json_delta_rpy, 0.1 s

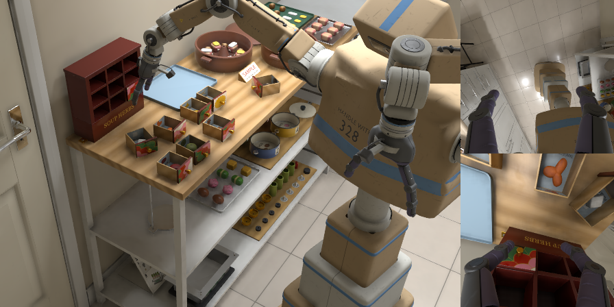R 257 -784 119, 15 -25 -96, 87 50 0, 79, tips 0 -47 146, 0 48 147. L 365 186 418, 0 0 -100, 0 -100 0, 126, tips 0 75 146, 0 -74 147. Base. Camera 1161 578 1158, -55 -56 -62, -73 68 4

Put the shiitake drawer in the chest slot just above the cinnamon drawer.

{"right": {"position": {"x": -16.2, "y": 6.7, "z": -0.1}, "rotation": {"roll": -0.1, "pitch": -0.1, "yaw": 7.4}, "grip": 0.54, "index": {"index_x": 0.0, "index_y": -1.7, "index_z": 0.0}}}
